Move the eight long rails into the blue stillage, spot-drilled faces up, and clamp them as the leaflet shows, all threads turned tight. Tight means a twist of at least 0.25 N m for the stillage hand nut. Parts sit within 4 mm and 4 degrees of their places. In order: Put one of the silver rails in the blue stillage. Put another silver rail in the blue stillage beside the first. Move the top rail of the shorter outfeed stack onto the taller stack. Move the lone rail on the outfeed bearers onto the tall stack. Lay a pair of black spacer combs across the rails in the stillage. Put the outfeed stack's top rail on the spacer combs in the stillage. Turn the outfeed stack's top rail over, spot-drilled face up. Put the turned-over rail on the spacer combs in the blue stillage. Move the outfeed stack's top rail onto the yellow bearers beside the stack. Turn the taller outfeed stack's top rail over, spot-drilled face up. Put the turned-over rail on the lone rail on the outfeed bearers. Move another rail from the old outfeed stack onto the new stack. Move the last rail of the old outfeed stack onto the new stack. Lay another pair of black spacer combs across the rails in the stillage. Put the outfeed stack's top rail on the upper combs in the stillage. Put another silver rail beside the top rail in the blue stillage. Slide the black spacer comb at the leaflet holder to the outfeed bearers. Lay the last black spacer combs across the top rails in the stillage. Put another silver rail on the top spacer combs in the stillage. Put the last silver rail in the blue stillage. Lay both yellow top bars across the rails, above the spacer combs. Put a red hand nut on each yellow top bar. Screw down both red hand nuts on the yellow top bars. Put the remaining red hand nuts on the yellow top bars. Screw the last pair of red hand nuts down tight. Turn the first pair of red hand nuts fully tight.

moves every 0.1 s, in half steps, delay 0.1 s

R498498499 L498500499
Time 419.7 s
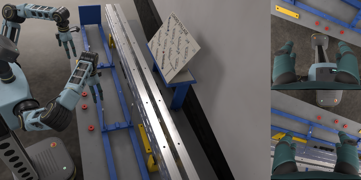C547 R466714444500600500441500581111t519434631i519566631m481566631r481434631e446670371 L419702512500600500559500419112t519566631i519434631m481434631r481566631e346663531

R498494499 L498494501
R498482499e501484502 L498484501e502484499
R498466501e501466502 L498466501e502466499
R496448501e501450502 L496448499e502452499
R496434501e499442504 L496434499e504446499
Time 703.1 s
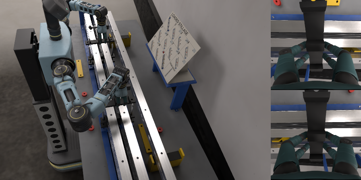C547 R505738450500600500472500596033t519476630i519526630m481526630r481476630e466689384 L461738593500600500471500596034t519523630i519474630m481475630r481525630e393691626

hold
hold
hold
hold
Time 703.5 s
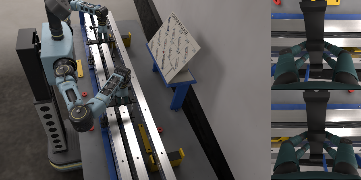C547 R503737449500600500471500596033t519476630i519526630m481526630r481476630e465689383 L460737592500600500471500596034t519523630i519474630m481475630r481525630e392691626

hold
hold
L496496499
hold
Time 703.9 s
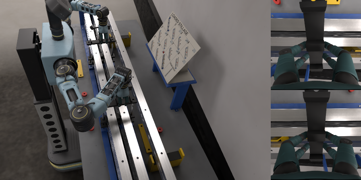C547 R504738449500600500471500596033t519476630i519526630m481526630r481476630e465689384 L461738593500600500471500596034t519523630i519474630m481475630r481525630e392691626

hold
R499512502 L499514504
R497526505 L498526507
R497526503 L498526507
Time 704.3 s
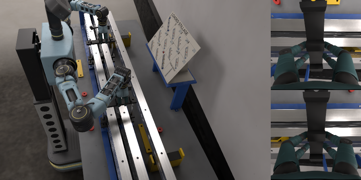C547 R504739450500600500471500596033t519476630i519526630m481526630r481476630e466690384 L461739593500600500471500596034t519523630i519474630m481475630r481525630e392691626

R496516501
hold
hold
hold
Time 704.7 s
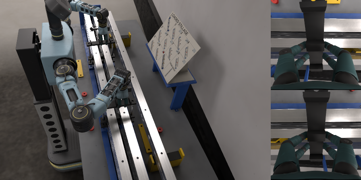C547 R504742450500600500471500596033t519476630i519526630m481526630r481476630e466690384 L460741594500600500471500596034t519523630i519474630m481475630r481525630e391691626

R500506500 L498506501500504500500
R500512500 L498514501500506500500
R500516500 L498518501500506500500
R499516498 L498516499500506500500
R499514498 L499512498
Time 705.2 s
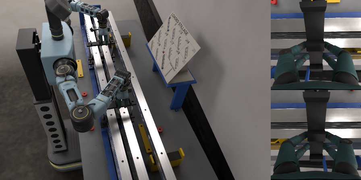C547 R504744450500600500471500596033t519476630i519526630m481526630r481476630e466690384 L461744594500600500474500597034t519523630i519474630m481475630r481525630e391691626

R498512499 L499510498
R498510499 L498510499
R498508499 L498510499
R498506499
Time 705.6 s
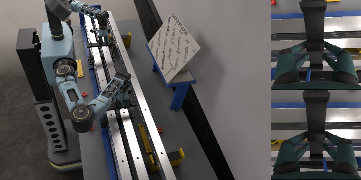C547 R504746450500600500471500596033t519476630i519526630m481526630r481476630e466691384 L461746594500600500475500597034t519523630i519474630m481475630r481525630e391692626

hold
hold
hold
R498506501 L498504501
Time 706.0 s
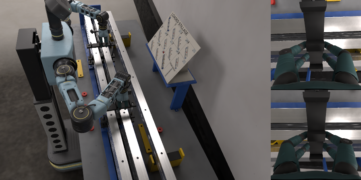C547 R504747450500600500471500596033t519476630i519526630m481526630r481476630e465691384 L461747594500600500475500597034t519523630i519474630m481475630r481525630e391692626

R498516501 L498510501
R498522501 L498516501
R498524499 L498516499
R498516499 L498516499
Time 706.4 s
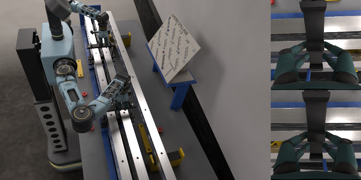C547 R504750450499600500471500596033t519476630i519525630m481525630r481476630e466691384 L461749594500600500475500597034t519523630i519474630m481475630r481525630e391692626

R498510499 L498514499
L498510499
hold
hold
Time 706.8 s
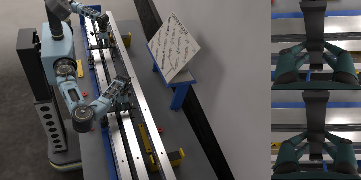C547 R504751450499600500471500596033t519476630i519525630m481525630r481475631e466692384 L461751594500600500475500597034t519523630i519474630m481475630r481525630e391692626

hold
R498518501499500498500 L498520501
R498540501 L498542501
R498558501 L498558499
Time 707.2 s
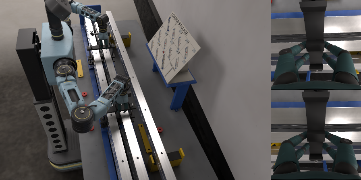C547 R504754450500600500471500596033t519476630i519525630m481525630r481475631e466692384 L461754594500600500475500597034t519523630i519474630m481475630r481525630e392693626

R498558499 L498558499
R498548499 L498546499
R498532499 L498532499
R498518499 L496518499
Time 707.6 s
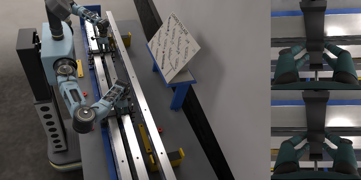C547 R504763450500600500471500596033t519476630i519525630m481525630r481475631e467693385 L461763594500600500475500597034t519523630i519474630m481475630r481525630e393694626

hold
hold
Lt500477491m501535483r501470488
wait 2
Rt500512497i500481494m500480493r500519494 Lt500488497i500518495m500519494r500484496
Rt500499500i500499500m500499500r500499500 Lt499500500i500499500m500499500r500500499
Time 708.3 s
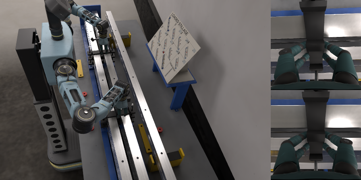C547 R504763450501600500471500596034t519475630i519526630m481525630r481475631e467694385 L461763594500600500475500597035t519524630i519473630m481475630r481525630e393694626

Rt500498500i500502500m500502500r500498500 Lt500502500i500498500m500498500r500502500
Rt500496500i500504500m500504500r500496500 Lt500504500i500496500m500496500r500504500
Rt500490500i500510500m500511500r500490500 Lt500511500i500490500m500490500r500510500
Rt500484500i500516500m500518500r500482500 Lt500517500i500485500m500483500r500518500
Rt500488500i500512500m500519500r500481500 Lt500513500i500489500m500481500r500519500
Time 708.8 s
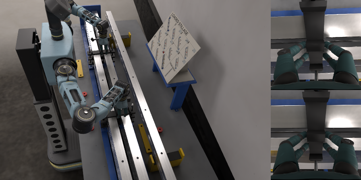C547 R504764450501600500471500596049t519467631i519533630m481531630r481469631e467694385 L460763594500600500475500597050t519532630i519466630m481469630r481532630e393694626

Rm500516499r500483499 Li500495500m500484500r500516500
Ri500502500m500511499r500489499 Lt500502501m500489500r500511500
Rm500506500r500497500
R498480501m500497501r500505501 L498480501m500498500r500502500
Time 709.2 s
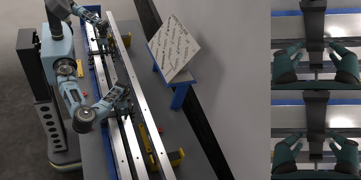C547 R504764450500600500471500596067t519458631i519542630m481549630r481451630e467694385 L460764594500600500475500597068t519542631i519458630m481451630r481550630e393694626

R498446501m500493501r500507501 L498446501m500501501r500495501
R498414499m500493501 L498412501m500506501r500492501
R498396499 L498394499m500507501r500492501
R506400498500508500500r500502500 L505400505500490500500m500506500r500495500
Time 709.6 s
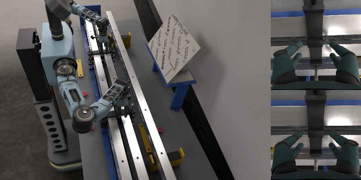C547 R504755450501600500471500596067t519458631i519542631m481544631r481456631e466692384 L460755594500600500475500597068t519542631i519458630m481453631r481546631e391692626

R522418498501526502500 L519420515500472500500
R541444497501544502500m500499500 L535446528500452500500
R555468495501558502500 L545470535500438500500
R561486495500566500500 L549486540500432500500
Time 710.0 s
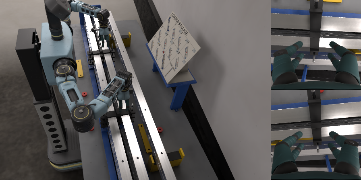C547 R508742449500600500486500599067t519458631i519542631m481543631r481458631e468690385 L464742597500600500459500591068t519542631i519458630m481457631r481542631e394692627

R563494495500570500500e529490521 L549494540500430500500
R562502493499570498500 L547500541500430500500
R562506493499570498500 L547508541500428500500
R564516492499570498500 L547516541502428499500
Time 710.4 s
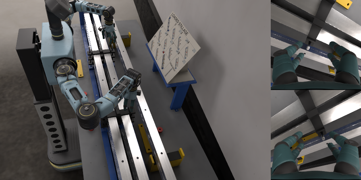C547 R519741449499600500525500597067t519458631i519542631m481542631r481458631e473689388 L472741603500600500427500568068t519542631i519458630m481457631r481542631e401693627

R565522494499570498500 L549524540502428499500
R565530494499570498500 L549530540501430498500
R563538495499570498500 L549538542501430498500e539510497
R562544493499570498500e533504528 L549544542501428498500e525504499
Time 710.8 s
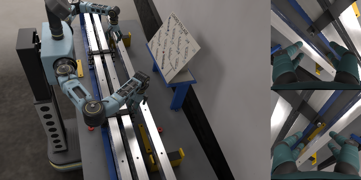C547 R530745448499600500561501579067t519458631i519542631m481542631r481458631e479690392 L481745610499600499406500533068t519542631i519458630m481457631r481542631e407696627

R562548493499570498500 L549548542502428499500e542514494
R562550493501568498500 L549550540502430499500
R562552493501568498500 L546552539502432499500
R550544494501556498500 L538544533501444498500
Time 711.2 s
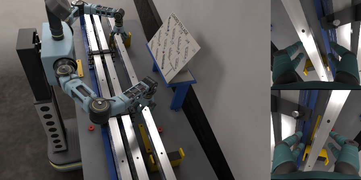C547 R541753447499600500587501549067t519458631i519542631m481542631r481458631e484691398 L489753617499600499400499492068t519542631i519458630m481457631r481542631e414698625

R532528497499536498500 L522530521501462498500
R514514498499518498500 L509514510
L501504502
L498500501
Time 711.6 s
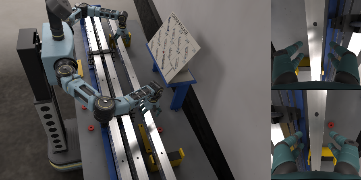C547 R547758446499600500596501529067t519458631i519542631m481542631r481458631e486693400 L494758621500600500404500471068t519542631i519458630m481457631r481542631e417700625

hold
hold
hold
R498530499 L499530498
